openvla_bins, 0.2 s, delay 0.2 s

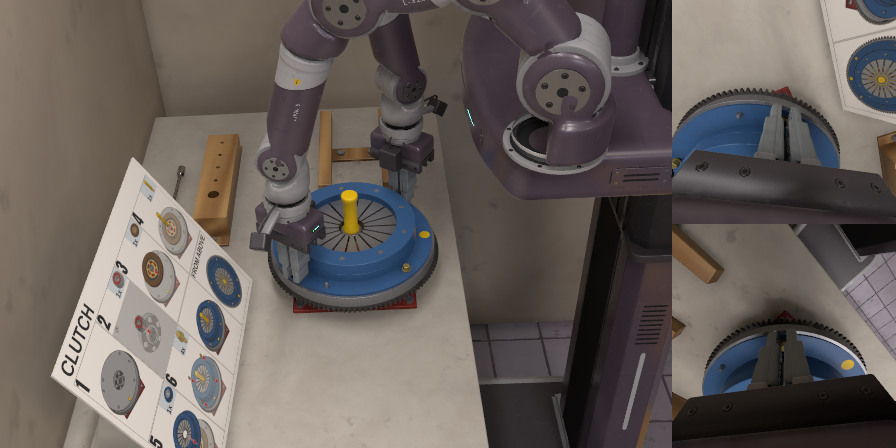R 114 -54 1494, 6 75 65, 82 34 -47, 9. L -63 71 1362, 5 76 65, -82 -34 46, 9. Base. Camera 1023, -6 -76 -65

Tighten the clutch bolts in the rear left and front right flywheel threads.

128 129 127 130 151 148 51 128 128 128 131 152 148 51 128 128 128
